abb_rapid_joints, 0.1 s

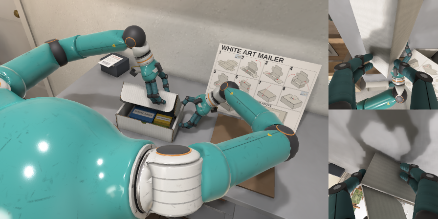R joints 75 58 -63 80 -60 62 -12, 535 -123 847, -7 67 -74, -83 -45 -33, 76, tips 0 -47 145, 12 45 147, -12 46 146. L joints 91 38 -52 105 -98 83 83, 458 -60 990, 11 -43 -90, 99 3 10, 47, tips 0 33 145, 12 -31 146, -12 -31 147. Torso joints 445. Base. Camera -157 -288 1503, 70 25 -67, 38 -92 5
T_ROB_R: MoveAbsJ [74.8,57.7,-63.0,80.0,-60.1,62.1,-11.6], vmax, fine, tool0;
T_ROB_R: g_MoveTo 75.5;
T_ROB_R: Set_thumb [0.0,-46.9,145.4];
T_ROB_R: Set_index [11.5,45.5,146.6];
T_ROB_R: Set_middle [-11.5,45.9,146.5];
T_ROB_L: MoveAbsJ [91.0,37.6,-51.6,104.9,-98.3,82.8,83.3], vmax, fine, tool0;
T_ROB_L: g_MoveTo 46.7;
T_ROB_L: Set_thumb [0.0,32.7,145.2];
T_ROB_L: Set_index [11.5,-30.9,146.1];
T_ROB_L: Set_middle [-11.5,-31.1,146.6];
Set_torso [445.4];
Set_base [0.0,0.0,0.0];

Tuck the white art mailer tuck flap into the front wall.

T_ROB_R: MoveAbsJ [74.8,57.8,-62.9,80.1,-60.1,62.1,-11.7], vmax, fine, tool0;
T_ROB_R: g_MoveTo 72.1;
T_ROB_R: Set_thumb [0.0,-43.4,145.4];
T_ROB_R: Set_index [11.5,45.9,146.6];
T_ROB_R: Set_middle [-11.5,45.2,146.8];
T_ROB_L: MoveAbsJ [90.3,36.7,-53.3,105.5,-102.9,81.2,85.9], vmax, fine, tool0;
T_ROB_L: g_MoveTo 45.0;
T_ROB_L: Set_thumb [0.0,33.0,145.3];
T_ROB_L: Set_index [11.5,-27.2,145.9];
T_ROB_L: Set_middle [-11.5,-31.3,146.6];
Set_base [0.2,0.0,0.0];
